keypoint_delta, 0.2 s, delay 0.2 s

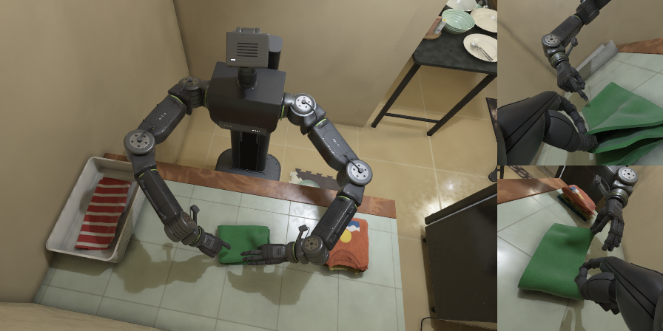R -99 981 194, -6 100 2, 94 6 -35, 0, tips 28 66 79, 24 92 102, 4 34 54, -9 31 50, -19 31 46. L 68 972 168, -35 94 1, 94 35 0, 37, tips 18 -23 106, 17 -33 90, 3 -113 99, -13 -108 94, -28 -97 79. Base. Camera 1909, 2 89 46, 100 -2 0

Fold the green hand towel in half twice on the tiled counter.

R500500500t500500500i500500500m500500500r500500500l500500500 L497503493487494501514504502t500494499i500504496m500500500r500500501l500500500 B500500500
